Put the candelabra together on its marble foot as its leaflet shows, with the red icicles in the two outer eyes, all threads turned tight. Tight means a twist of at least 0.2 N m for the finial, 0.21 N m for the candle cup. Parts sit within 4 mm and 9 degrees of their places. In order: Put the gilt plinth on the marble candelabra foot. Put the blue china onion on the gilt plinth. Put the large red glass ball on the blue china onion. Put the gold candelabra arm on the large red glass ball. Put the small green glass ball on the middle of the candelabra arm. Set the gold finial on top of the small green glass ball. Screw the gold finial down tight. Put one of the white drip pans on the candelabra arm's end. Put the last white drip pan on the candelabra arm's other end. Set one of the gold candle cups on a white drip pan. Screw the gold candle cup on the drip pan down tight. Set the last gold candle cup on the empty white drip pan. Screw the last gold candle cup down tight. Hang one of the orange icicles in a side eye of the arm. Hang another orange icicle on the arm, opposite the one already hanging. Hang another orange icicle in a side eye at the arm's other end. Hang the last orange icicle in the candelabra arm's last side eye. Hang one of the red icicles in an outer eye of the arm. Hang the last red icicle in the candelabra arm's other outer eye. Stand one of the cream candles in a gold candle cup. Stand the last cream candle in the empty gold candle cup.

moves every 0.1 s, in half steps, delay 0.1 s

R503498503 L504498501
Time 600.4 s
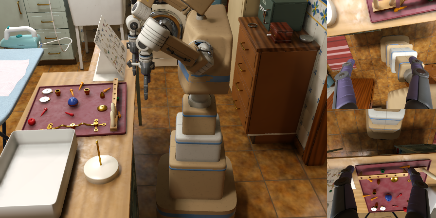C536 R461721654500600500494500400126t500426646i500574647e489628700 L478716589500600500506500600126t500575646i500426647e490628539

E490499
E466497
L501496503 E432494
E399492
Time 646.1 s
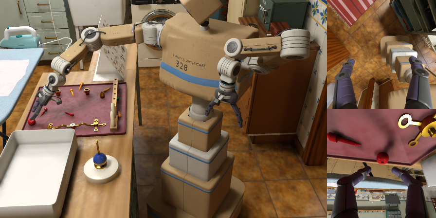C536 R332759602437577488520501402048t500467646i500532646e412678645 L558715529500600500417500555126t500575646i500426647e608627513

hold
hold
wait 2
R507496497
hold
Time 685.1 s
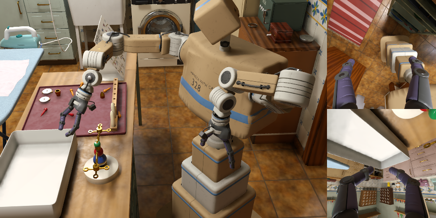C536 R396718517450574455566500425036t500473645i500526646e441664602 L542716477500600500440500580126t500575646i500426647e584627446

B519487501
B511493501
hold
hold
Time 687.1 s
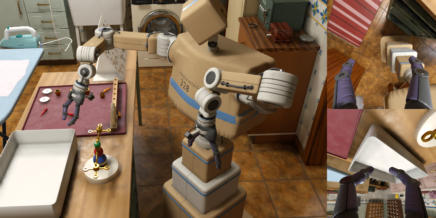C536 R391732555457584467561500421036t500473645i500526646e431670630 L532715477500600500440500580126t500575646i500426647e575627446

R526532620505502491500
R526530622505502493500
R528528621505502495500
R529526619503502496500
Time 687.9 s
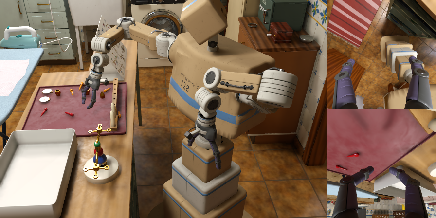C536 R402746605464589474559500419036t500473645i500526646e455672669 L532715477500600500440500580126t500575646i500426647e574627446

R527520619507498489500e562500540
R526520622510498487500e550502528
R522518622518496480500
R516516621523494473500
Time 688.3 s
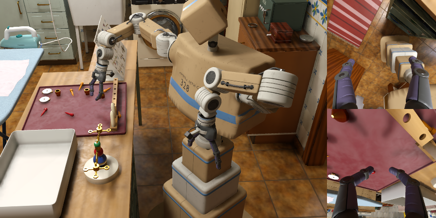C536 R407751631471593478560500420036t500473645i500526646e469672679 L532715477500600500440500580126t500575646i500426647e574627446

R508514612528492468500
R506516596530492466500
R505518568523492473500
R505518540514496484500
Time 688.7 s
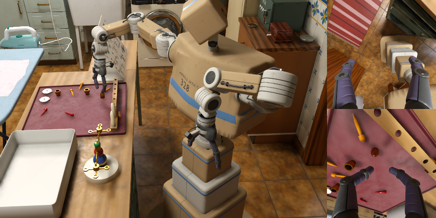C536 R410755655492599493565500424036t500473645i500526646e464671676 L532715477500600500440500580126t500575646i500426647e574628446

R504512518509498493500
hold
hold
hold
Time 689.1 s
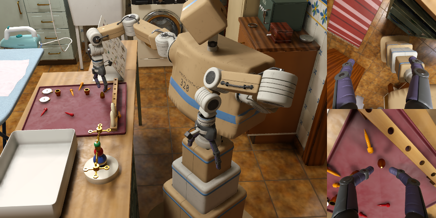C536 R411758661500600499566499425036t500473645i500526646e459672673 L532715477500600500440500580126t500575646i500426647e575628446

hold
hold
R502496498
hold
R502496498
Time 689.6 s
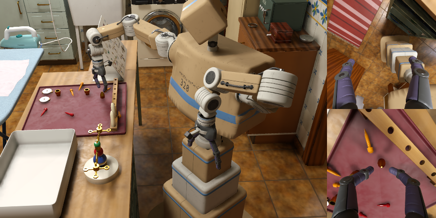C536 R410758660500600500566500425036t500473645i500526646e459672673 L532715477500600500440500580126t500575646i500426647e574627446

hold
hold
R502516500
R502534500
R502542500
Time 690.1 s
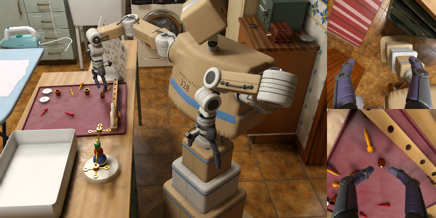C536 R410761660500600500566500425036t500473645i500526646e458672672 L532715477500600500440500580126t500575646i500426647e574628446

R502538500
R504532501
R504520501
R504508499
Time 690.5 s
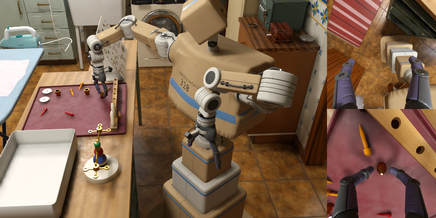C536 R410768660500600500566500425036t500473645i500526646e457673671 L532715477500600500440500580126t500575646i500426647e574628446

hold
hold
Rt500504500i500495500
hold
hold
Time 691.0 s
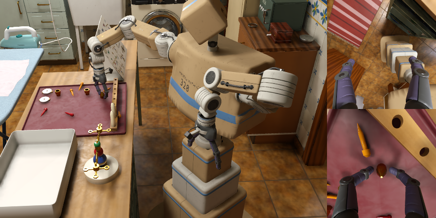C536 R410769660500600500566500425035t500474645i500525646e457674671 L532715477500600500440500580126t500575646i500426647e574627446

Rt500504501i500495500
Ri500495500
Rt500504500i500495500
R502498500t500501500i500499500
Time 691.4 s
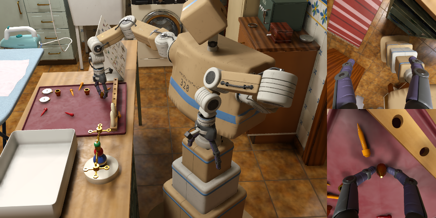C536 R410769660500600500566500425023t500479646i500519647e457674671 L532715477500600500440500580126t500575646i500426647e574627446

Rt500507498i500491497
Rt500513495i500482492
R502496500t500517493i500475489
hold
hold
